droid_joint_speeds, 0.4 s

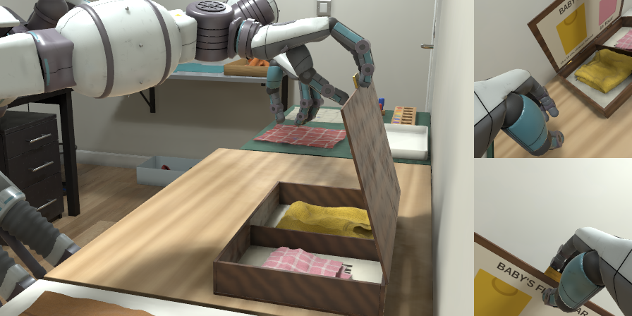R joints 128 59 -85 113 21 -56 75, 894 -247 297, 68 0 -73, 73 0 68, 26, tips 21 34 154, 30 81 154, 6 81 155. L joints 134 45 -89 117 66 -74 62, 731 61 175, 0 -1 -100, -97 25 0, 28, tips 22 -34 153, 30 -82 154, 5 -82 154. Torso joints 286. Base. Camera 998 -1203 438, -29 92 -27, 95 30 0

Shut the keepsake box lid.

[-0.09, 0.11, 0.04, 0.22, -0.13, -0.09, 0.09, 0.78, 0.000, 0.000, 0.000, 0.000, 0.000, 0.000, 0.000, 0.000, 0.000, 0.00, 0.00, 0.00, 0.00, 0.00, 0.00, 0.00, 0.77, 0.000, 0.000, 0.000, 0.000, 0.000, 0.000, 0.000, 0.000, 0.000, 0.000, 0.000, 0.000, 0.000]
